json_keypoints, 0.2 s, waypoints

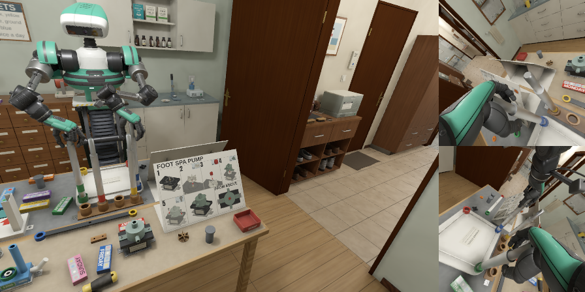R 564 -141 321, 0 -1 -100, 8 100 -1, 40, tips 16 19 124, 23 75 125, 6 74 125, -10 40 66, -22 39 60. L 567 101 322, 1 -1 -100, -53 -85 1, 40, tips 15 -19 124, 24 -74 125, 6 -74 125, -10 -40 66, -22 -39 59. Base. Camera 1572 -29 772, -77 46 -44, 48 87 8
{"right": {"points": [564.7, -140.1, 441.0, 562.0, -170.8, 321.2, 566.8, -110.8, 320.8], "thumb": [15.5, 19.2, 124.0], "index": [23.4, 74.7, 125.4], "middle": [6.5, 74.2, 125.4], "ring": [-9.9, 40.2, 66.0], "little": [-21.5, 39.0, 59.6]}, "left": {"points": [565.9, 102.2, 441.9, 551.2, 75.0, 322.1, 583.2, 126.0, 321.7], "thumb": [14.9, -18.9, 124.2], "index": [24.0, -73.9, 124.8], "middle": [6.4, -74.2, 125.0], "ring": [-9.9, -40.1, 65.7], "little": [-21.5, -38.7, 59.3]}, "base": [0.0, 0.0, 0.000]}

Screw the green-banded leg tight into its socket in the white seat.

{"right": {"points": [564.9, -140.1, 441.6, 568.8, -170.7, 321.8, 560.6, -111.1, 321.4], "thumb": [15.6, 19.6, 124.1], "index": [23.4, 74.6, 125.4], "middle": [6.4, 73.6, 125.3], "little": [-21.5, 39.1, 59.8]}, "left": {"points": [565.8, 102.0, 442.5, 555.9, 72.8, 322.7, 576.0, 129.2, 322.3], "thumb": [15.0, -19.1, 124.2], "ring": [-9.9, -40.1, 65.8], "little": [-20.9, -38.6, 58.5]}, "base": [0.1, -0.2, 0.000]}
